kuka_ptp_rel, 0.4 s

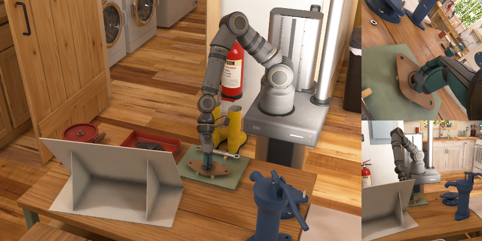R joints 78 39 47 121 22 11 -82, 437 -147 42, 0 0 -100, 95 32 0, 25, tips 12 20 104, 18 58 105, 3 57 105. Torso joints 565. Base. Camera 1646 312 1035, -77 -36 -53, -41 91 -2

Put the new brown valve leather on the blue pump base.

PTP_REL {A1 0.66, A2 -2.63, A3 1.01, A4 0.43, A5 0.70, A6 1.69, A7 1.00}
GRIP(10.3)
SET_thumb({thumb_x -0.2, thumb_y 1.0, thumb_z 0.0})
SET_index({index_x -0.7, index_y -1.7, index_z 0.0})
